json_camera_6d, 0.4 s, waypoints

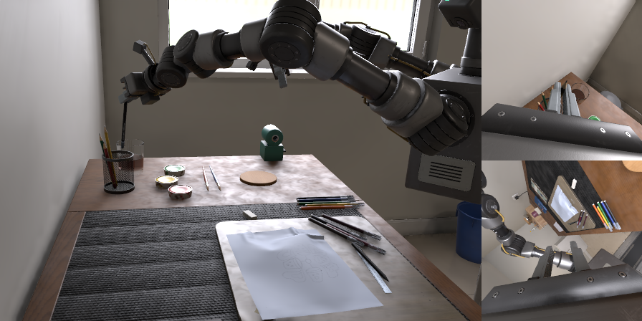R 110 -227 1262, 6 71 -70, 34 65 68, 33. L -296 -160 1184, -70 25 67, 66 -13 74, 6. Camera 469, 4 -95 -31
{"right": {"position": [0.110, -0.227, 1.262], "rotation": [-0.938, 0.280, 0.205, 0.342, 0.649, 0.679], "gripper": 0.033}, "left": {"position": [-0.296, -0.160, 1.184], "rotation": [-0.277, -0.958, 0.071, 0.656, -0.134, 0.742], "gripper": 0.006}}

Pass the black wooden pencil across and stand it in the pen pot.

{"right": {"position": [0.109, -0.226, 1.262], "rotation": [-0.938, 0.280, 0.204, 0.342, 0.649, 0.679], "gripper": 0.033}, "left": {"position": [-0.299, -0.084, 1.208], "rotation": [-0.275, -0.959, 0.070, 0.657, -0.134, 0.742], "gripper": 0.000}}
